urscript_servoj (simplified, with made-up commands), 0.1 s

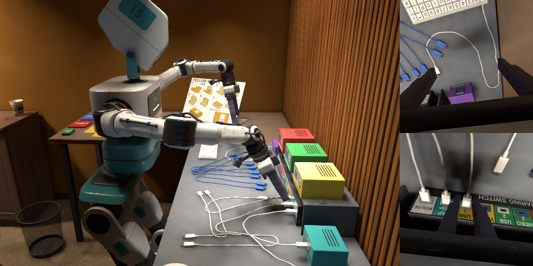R joints 96 35 -110 88 68 -57 63, 641 -189 52, 51 0 -86, -1 100 0, 25. L joints 121 67 -109 107 97 -86 34, 469 340 182, 21 -2 -98, 9 100 0, 128. Torso joints 311. Base. Camera 453 -1187 634, -10 94 -33, 99 10 -2
right: servoj([1.6811, 0.6107, -1.9237, 1.5382, 1.1811, -0.9876, 1.0943])
right: rq_move(206)
left: servoj([2.1064, 1.1684, -1.8985, 1.8760, 1.6988, -1.4973, 0.5969])
left: rq_move(0)
set_torso([0.311])
set_base([0.000, 0.000, 0.0000])

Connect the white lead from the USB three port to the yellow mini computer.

right: servoj([1.7345, 0.6375, -1.9341, 1.6440, 1.1760, -1.0372, 1.1700])
set_base([0.000, 0.000, 0.0003])
